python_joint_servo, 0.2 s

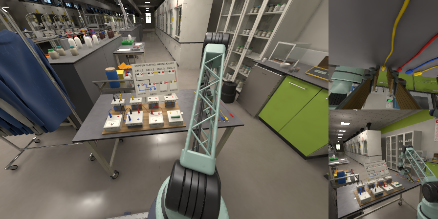R joints 71 58 84 -21 95 -14, 117 -636 26, -59 64 -50, -74 -68 0, 26. Torso joints 25. Base. Camera 31 141 645, 46 -62 -63, -80 -60 0
arm.servo_j([1.247, 1.010, 1.473, -0.363, 1.658, -0.251])
arm.gripper.move(0.026)
torso.move(0.025)
base.move(0.000, 0.000, 0.000)

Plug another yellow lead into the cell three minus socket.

arm.gripper.move(0.000)
